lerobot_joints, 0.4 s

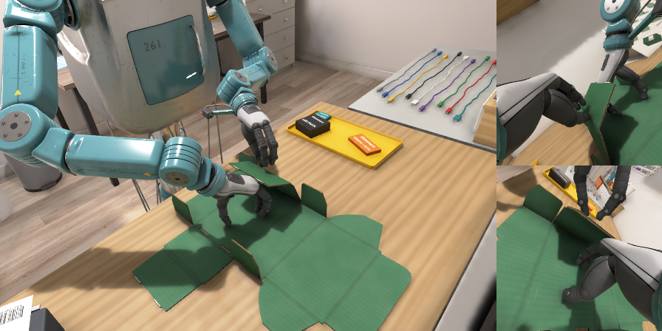R joints 52 35 -63 81 77 -51 -35, 506 -129 17, 0 1 -100, 40 92 1, 59, tips 15 9 124, 21 81 125, 4 84 125. L joints 27 16 -60 108 -26 -54 60, 483 -31 100, 51 -25 -83, -80 23 -56, 14, tips 15 -32 125, 21 -61 125, 4 -61 126. Torso joints 350. Base. Camera 901 -465 537, -59 54 -60, 72 69 -8
{"right_j1.pos": 51.8, "right_j2.pos": 34.8, "right_j3.pos": -63.3, "right_j4.pos": 81.3, "right_j5.pos": 76.7, "right_j6.pos": -51.0, "right_j7.pos": -35.0, "right_grip.pos": 61, "right_thumb_x.pos": 15.2, "right_thumb_y.pos": 8.8, "right_thumb_z.pos": 124.0, "right_index_x.pos": 21.0, "right_index_y.pos": 81.0, "right_index_z.pos": 125.5, "right_middle_x.pos": 4.4, "right_middle_y.pos": 84.2, "right_middle_z.pos": 124.8, "left_j1.pos": 26.8, "left_j2.pos": 16.0, "left_j3.pos": -59.7, "left_j4.pos": 108.2, "left_j5.pos": -26.1, "left_j6.pos": -53.9, "left_j7.pos": 60.4, "left_grip.pos": 15, "left_thumb_x.pos": 14.8, "left_thumb_y.pos": -31.9, "left_thumb_z.pos": 124.7, "left_index_x.pos": 20.8, "left_index_y.pos": -61.0, "left_index_z.pos": 125.0, "left_middle_x.pos": 4.2, "left_middle_y.pos": -61.5, "left_middle_z.pos": 125.5, "t1.pos": 349.7, "forward.pos": 0.0, "left.pos": 0.0, "turn_left.pos": 0.0}

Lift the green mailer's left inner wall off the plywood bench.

{"right_j1.pos": 51.2, "right_j2.pos": 34.5, "right_j3.pos": -63.6, "right_j4.pos": 80.5, "right_j5.pos": 76.6, "right_j6.pos": -50.5, "right_j7.pos": -35.6, "right_grip.pos": 61, "right_thumb_x.pos": 14.7, "right_thumb_y.pos": 10.8, "right_thumb_z.pos": 124.3, "right_index_x.pos": 21.0, "right_index_y.pos": 83.7, "right_index_z.pos": 125.8, "right_middle_x.pos": 4.4, "right_middle_y.pos": 84.2, "right_middle_z.pos": 124.8, "left_j1.pos": 41.2, "left_j2.pos": 34.4, "left_j3.pos": -67.4, "left_j4.pos": 115.0, "left_j5.pos": 8.9, "left_j6.pos": -40.5, "left_j7.pos": 44.3, "left_grip.pos": 19, "left_thumb_x.pos": 16.8, "left_thumb_y.pos": -29.1, "left_thumb_z.pos": 124.3, "left_index_x.pos": 20.7, "left_index_y.pos": -64.3, "left_index_z.pos": 125.0, "left_middle_x.pos": 4.2, "left_middle_y.pos": -63.6, "left_middle_z.pos": 125.3, "t1.pos": 349.3, "forward.pos": 0.0, "left.pos": 0.0, "turn_left.pos": 0.0}
